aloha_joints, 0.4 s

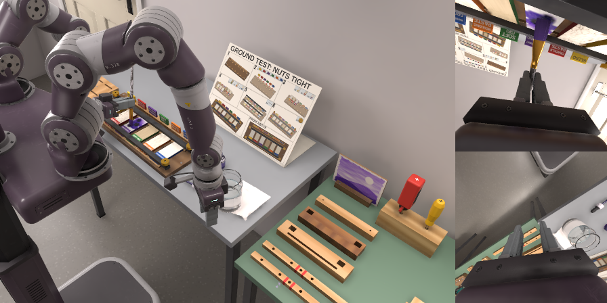R joints 51 16 40 112 1 12 -26, 243 -411 1002, 0 0 -100, 42 91 0, 36. L joints 9 48 76 79 -11 -99 2, 431 200 943, 97 -5 -24, 2 99 -12, 11. Torso joints 849. Base. Camera -209 -896 1828, 54 50 -68, 70 -72 2
[0.149, 0.846, 1.319, 1.382, -0.197, -1.725, 0.040, 0.11, 0.882, 0.287, 0.697, 1.950, 0.012, 0.207, -0.456, 0.38, 0.849, 0.000, 0.000, 0.000]

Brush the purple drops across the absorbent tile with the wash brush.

[0.168, 0.848, 1.337, 1.388, -0.214, -1.749, 0.019, 0.00, 0.883, 0.287, 0.697, 1.950, 0.010, 0.206, -0.455, 0.38, 0.849, 0.000, 0.000, 0.000]
